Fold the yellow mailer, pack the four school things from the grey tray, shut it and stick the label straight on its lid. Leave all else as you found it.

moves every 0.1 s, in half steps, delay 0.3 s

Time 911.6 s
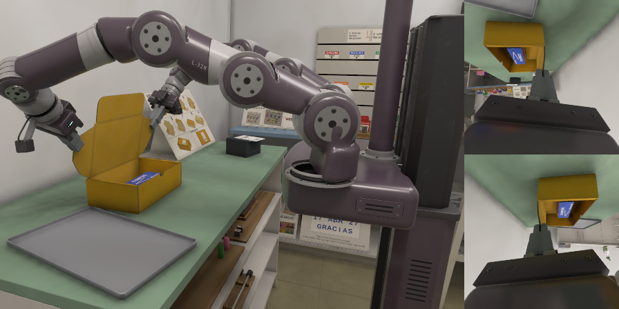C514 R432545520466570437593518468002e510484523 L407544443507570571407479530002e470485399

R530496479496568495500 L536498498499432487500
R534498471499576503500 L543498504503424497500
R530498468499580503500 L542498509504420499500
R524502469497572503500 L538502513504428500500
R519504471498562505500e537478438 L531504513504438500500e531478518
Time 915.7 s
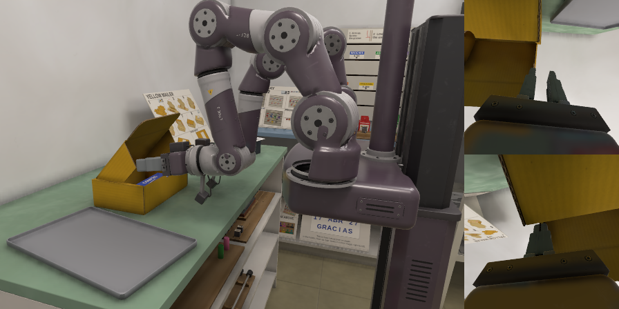C514 R454561500406504535465498406002e524491481 L447552438408520535462484409025e492476424

L484440502475500443500
L484436504478500440503
L483438500475498439500
L481434501474500435500
L480434504476500436500
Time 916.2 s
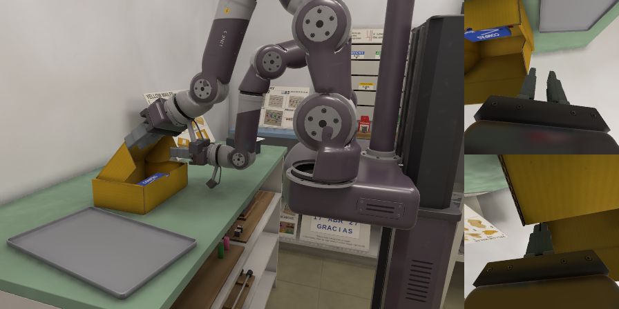C514 R454561499406504535465498406002e524491481 L443537434430566527447477418028e522443405

L478436504479500442500
L484452526477518460518
L495480567480548487500
L502498596483568505516
L504502606484578513500
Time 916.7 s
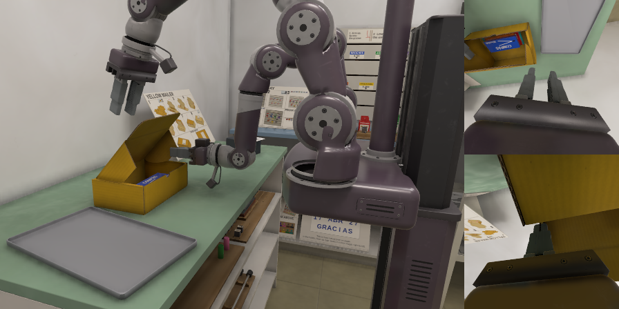C514 R453561499407504535465497407002e524491481 L438520436474596510435490425046e514444408

L502502607484578515516
L501504605484578515500
L501504605485578517516
L503502604486576519500
L510524578487558510500
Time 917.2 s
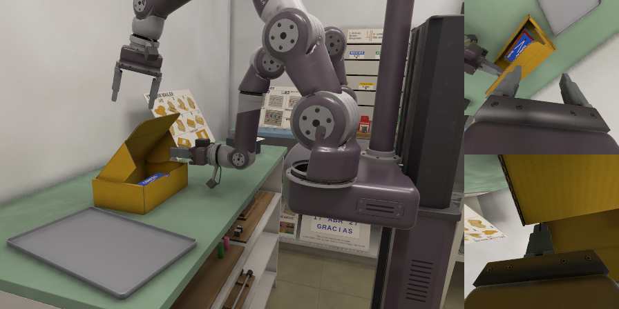C514 R454561500406504535465498406002e524491481 L438519463473596511404475487078e509449420

L522562534488530496500
L527576502490508487500
L527560491493500488500
L522550491492500490500
L515554494493500492500
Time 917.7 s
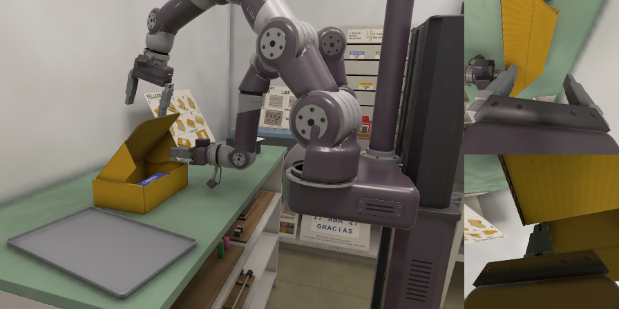C514 R454561500406504535465498406002e524491481 L441529479476597510408474530094e505455429

L511558496496500495500
L509558496
L509546496
L506528498
L500496500
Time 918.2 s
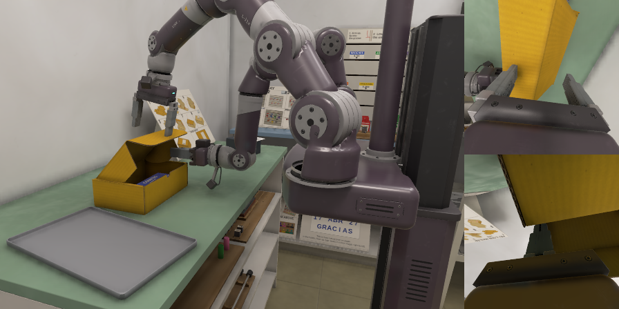C514 R454561500406503535465497406002e524492481 L445542478482598506407481531093e503459432

L494458500
L492446501
L493464503503500503500
R504498499499498503520 L494486502
L498496501
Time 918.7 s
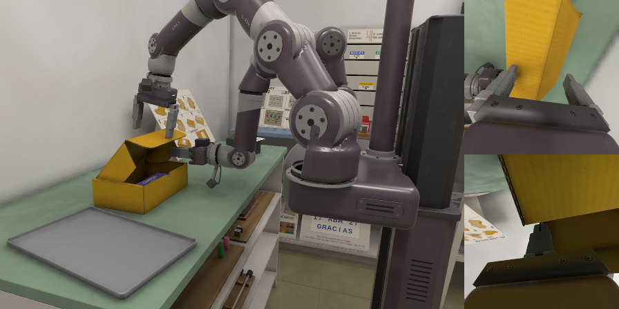C514 R453561500407504535464497407002e524491481 L445539477482598506407481531094e503458432

L500498500
L502498499501500502500
R511496496501498497500
R529492491506492493500
R544488487507490491500
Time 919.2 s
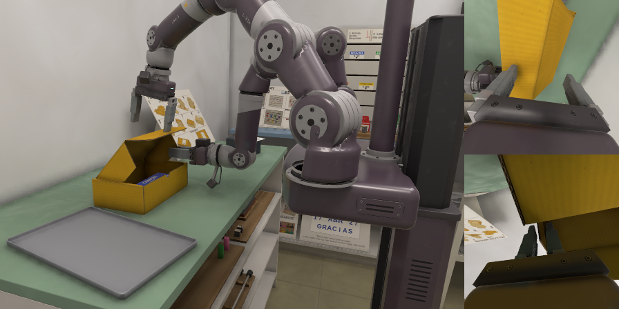C514 R454561500406504535465497406022e524491481 L444536478481598507407480531094e503457431

R550488486505494491500
R537492500498484479488
R512500525487462451500
R493504542488446449483
R474504543498440473500
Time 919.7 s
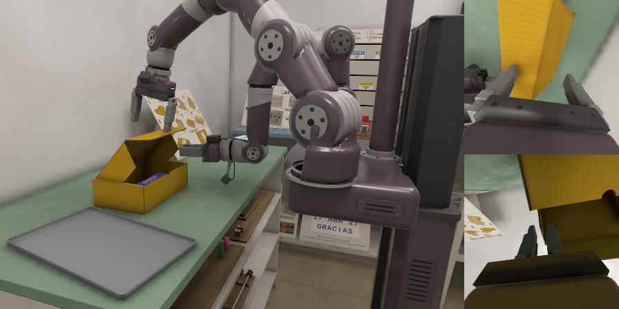C514 R463559497404514526474503403017e530483483 L444536478481598507407480531094e504457431

R451506528501440491500 L500500500
R438512508500446496500
R448520495501462497500
R471528492502482499500
R488532492
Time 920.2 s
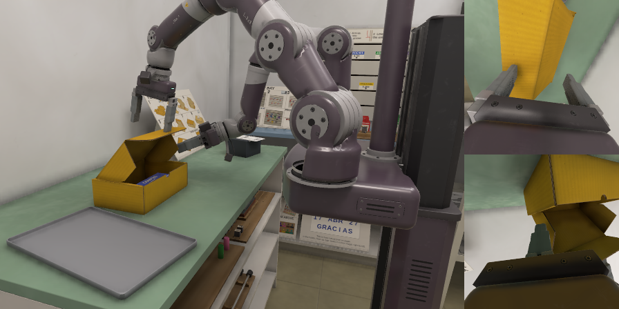C514 R453561505410537476526500404000e530476507 L444536478481598507407480531094e503457431

R497534493
R500526496
R503526497
hold
hold
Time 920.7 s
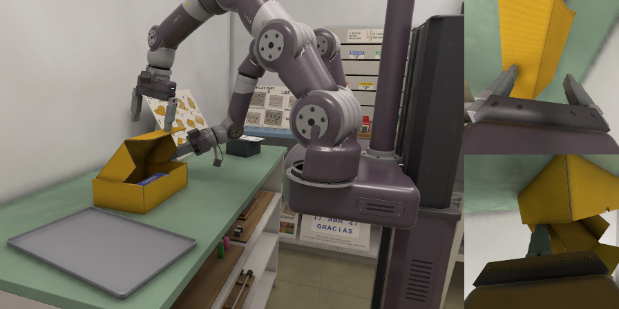C514 R449566504412535469534502406000e525483510 L444536478481598507407479531094e503457431

L510526498497502499500
L518550497497504497500
L507552501
L488542507500500500488
R502526495501500491500 L483540507501500502500
